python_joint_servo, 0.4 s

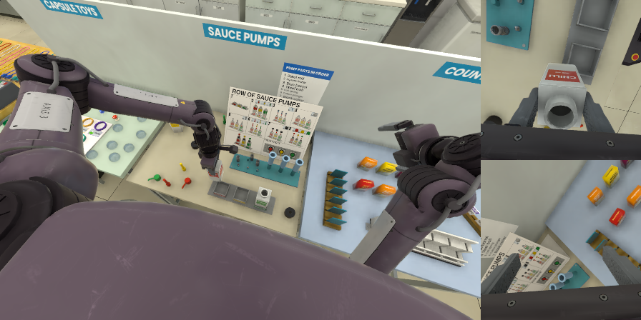R joints 6 -2 9 135 18 -102 23, 494 -289 1192, 64 0 -77, -58 -65 -49, 110. L joints 87 49 -120 106 -59 -11 62, 411 230 933, 1 0 -100, -99 -13 -1, 53. Torso joints 886. Base. Camera 119 22 1580, 47 15 -87, 31 -95 0
right.servo_j([0.110, -0.030, 0.154, 2.353, 0.314, -1.773, 0.407])
right.gripper.move(0.110)
left.servo_j([1.512, 0.854, -2.090, 1.844, -1.031, -0.193, 1.078])
left.gripper.move(0.053)
torso.move(0.886)
base.move(0.000, 0.000, 0.000)

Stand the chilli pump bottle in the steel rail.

right.servo_j([0.111, -0.029, 0.153, 2.352, 0.314, -1.772, 0.408])
left.servo_j([1.492, 0.793, -2.126, 1.948, -1.009, -0.271, 1.093])
left.gripper.move(0.049)
